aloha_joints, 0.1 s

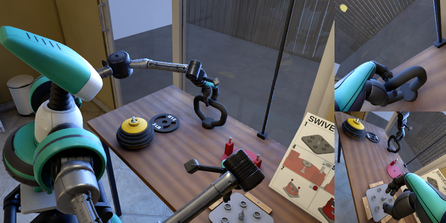R joints -6 87 50 91 118 -96 -47, 438 -457 219, 0 1 -100, 58 82 1, 24, tips 15 27 124, 23 66 125, 6 67 125, -10 40 66, -21 39 59. L joints 116 13 -95 62 66 -80 72, 708 50 133, 0 0 -100, -94 -35 0, 20, tips 15 -31 124, 24 -66 125, 6 -67 124, -10 -40 64, -21 -39 58. Torso joints 148. Base. Camera 113 -829 803, 33 76 -56, 91 -42 -3
[2.022, 0.221, -1.662, 1.083, 1.154, -1.399, 1.253, 0.21, 0.015, -0.031, 0.124, 0.024, -0.066, 0.125, 0.006, -0.067, 0.124, -0.010, -0.040, 0.064, -0.021, -0.039, 0.058, -0.100, 1.520, 0.870, 1.582, 2.057, -1.670, -0.816, 0.25, 0.015, 0.027, 0.124, 0.023, 0.066, 0.125, 0.006, 0.067, 0.125, -0.010, 0.040, 0.066, -0.021, 0.039, 0.059, 0.148, 0.000, 0.000, 0.000]

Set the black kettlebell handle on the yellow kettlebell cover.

[2.029, 0.227, -1.658, 1.092, 1.152, -1.395, 1.243, 0.05, 0.018, -0.057, 0.114, 0.022, -0.053, 0.121, 0.005, -0.056, 0.120, -0.010, -0.040, 0.061, -0.020, -0.039, 0.056, -0.099, 1.518, 0.871, 1.584, 2.056, -1.671, -0.815, 0.25, 0.015, 0.027, 0.124, 0.023, 0.066, 0.125, 0.006, 0.066, 0.125, -0.010, 0.040, 0.065, -0.021, 0.039, 0.059, 0.148, 0.000, 0.000, 0.000]
